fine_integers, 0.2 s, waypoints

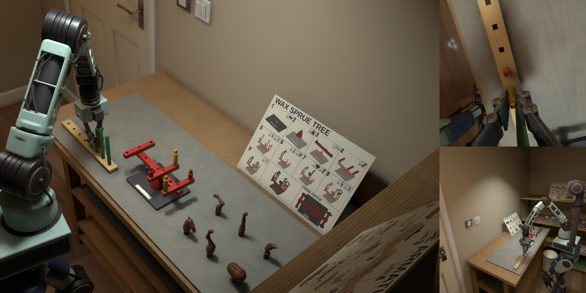R 328 358 72, 1 0 -100, 99 17 1, 14. Base. Camera -68 -945 1164, 45 63 -63, 85 -53 8
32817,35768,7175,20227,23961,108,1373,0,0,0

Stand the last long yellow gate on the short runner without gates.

32803,35755,9815,20226,23962,127,0,5,26,1
